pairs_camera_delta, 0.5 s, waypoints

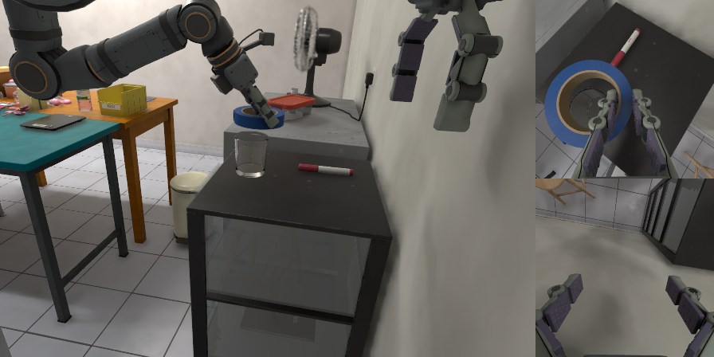R 148 -63 324, -6 91 41, 3 -41 91, 106. L -2 -131 712, 50 63 60, 45 39 -80, 19. Camera 329, 6 -91 -41

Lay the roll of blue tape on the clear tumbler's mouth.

R: position x=+1 y=+0 z=+0 rotation rx=+0.0 ry=+0.1 rz=-0.1 grip=+1 | L: position x=-11 y=+6 z=+10 rotation rx=+0.0 ry=-1.1 rz=-0.5 grip=-19
